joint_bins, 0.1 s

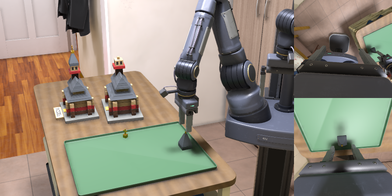R joints 18 -1 -19 133 -27 38 40, 238 -376 99, -1 0 -100, -84 -54 1, 55. L joints -48 30 -1 80 -13 85 50, 373 -57 319, 0 0 -100, 0 -100 0, 110. Torso joints 579. Base. Camera 1584 -169 838, -88 -23 -42, -25 97 -1

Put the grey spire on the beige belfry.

128 130 128 129 128 125 128 127 128 128 128 128 128 128 128 255 128 128 128 128
